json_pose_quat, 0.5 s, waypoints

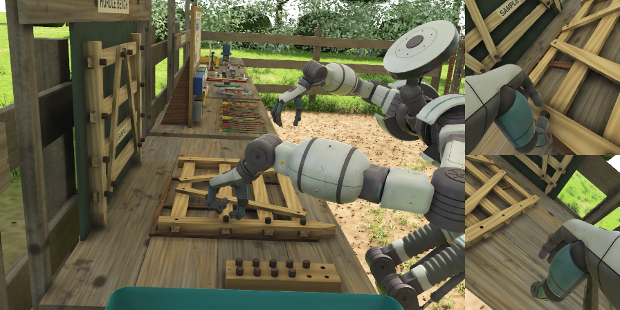R 529 -424 159, -1 0 -100, 98 17 -1, 52, tips 21 22 153, 30 94 155, 5 94 155. L 806 367 52, 3 -1 -100, -83 55 -3, 12, tips 24 -35 133, 26 -81 136, 9 -55 92. Base. Camera 834 1540 588, -3 -96 -29, -100 2 5
{"right": {"position": [0.529, -0.424, 0.159], "rotation": [0.002, -0.643, -0.766, 0.005], "gripper": 0.052, "thumb": [0.021, 0.022, 0.153], "index": [0.030, 0.094, 0.155], "middle": [0.005, 0.094, 0.155]}, "left": {"position": [0.806, 0.367, 0.052], "rotation": [0.008, -0.474, 0.881, -0.012], "gripper": 0.012, "thumb": [0.024, -0.035, 0.133], "index": [0.026, -0.081, 0.136], "middle": [0.009, -0.055, 0.092]}, "base": [0.000, 0.000, 0.000]}

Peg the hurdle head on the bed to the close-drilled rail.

{"right": {"position": [0.528, -0.424, 0.159], "middle": [0.005, 0.094, 0.154]}, "left": {"position": [0.743, 0.441, 0.078], "rotation": [0.008, -0.474, 0.880, -0.011], "middle": [0.009, -0.055, 0.093]}}
